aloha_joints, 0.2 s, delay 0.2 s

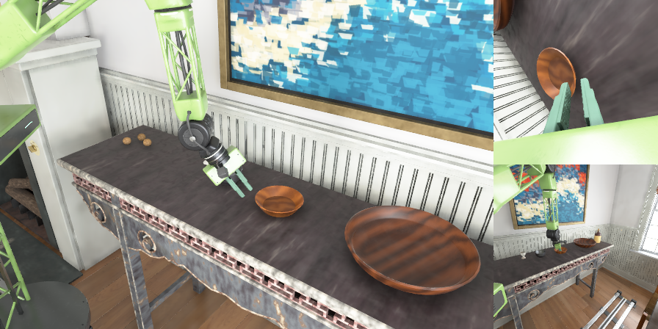R joints 7 54 120 0 -29 64, 874 -105 71, 56 -7 -82, -79 -34 -51, 19. Torso joints 816. Base. Camera 811 -1042 688, 6 87 -48, 100 -7 -1
[0.128, 0.945, 2.087, 0.004, -0.498, 1.114, 0.18, 0.816, 0.000, 0.000, 0.000]

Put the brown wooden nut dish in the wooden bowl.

[0.128, 0.957, 2.073, 0.006, -0.509, 1.134, 0.18, 0.816, 0.000, 0.000, 0.000]
